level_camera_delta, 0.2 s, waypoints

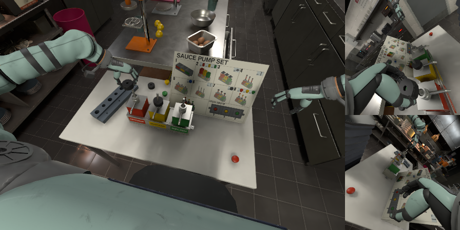R 394 415 286, 0 100 0, -88 0 48, 44, tips 12 11 105, 18 67 106, 3 67 106. L -185 427 425, -1 100 0, -96 -1 -27, 40, tips 13 -8 104, 20 -60 105, 5 -61 105. Base. Head 14 57. Camera 703, 0 85 53, 100 0 0

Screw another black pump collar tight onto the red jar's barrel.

R500500500500500500501t500500500i500500500m500500500 L508505504500500500485t500488499i500505499m500506499 B500500500 E499500
